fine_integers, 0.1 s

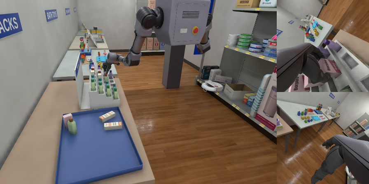R 433 -248 468, 0 0 -100, 100 0 0, 96, tips 15 -12 123, 26 105 124, 5 106 125, -16 106 122, -40 102 103. L 632 327 150, 8 34 -94, -98 22 0, 48, tips 15 -12 124, 23 -75 125, 5 -74 125, -12 -43 56, -28 -40 50. Base. Camera -940 752 742, 80 -40 -44, -43 -90 3
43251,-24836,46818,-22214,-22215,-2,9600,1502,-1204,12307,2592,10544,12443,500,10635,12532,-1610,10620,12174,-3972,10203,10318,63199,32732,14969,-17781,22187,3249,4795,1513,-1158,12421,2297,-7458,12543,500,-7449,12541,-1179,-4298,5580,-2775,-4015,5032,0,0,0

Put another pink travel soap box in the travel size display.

43259,-24819,46806,-22211,-22212,-1,9600,1499,-1201,12307,2592,10539,12445,500,10631,12533,-1610,10615,12175,-3972,10200,10320,63199,32732,14768,-17784,22188,3247,3339,1513,-2158,12321,2297,-6958,12443,500,-6949,12441,-1170,-4306,5581,-2754,-4022,5026,-26,4,2
